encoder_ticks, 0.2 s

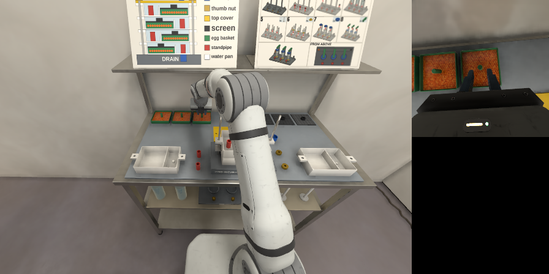R joints -18 36 82 -15 34 29, 749 194 72, 49 1 -87, 1 -100 0, 30. Torso joints 386. Base. Head 1 43. Camera 7 152 572, 73 2 -68, 2 -100 0
1838,2458,2981,1872,2440,2374,30,386,0,0,2048,2064,2538

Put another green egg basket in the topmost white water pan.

1841,2477,2966,1875,2435,2368,30,386,0,0,2048,2064,2538
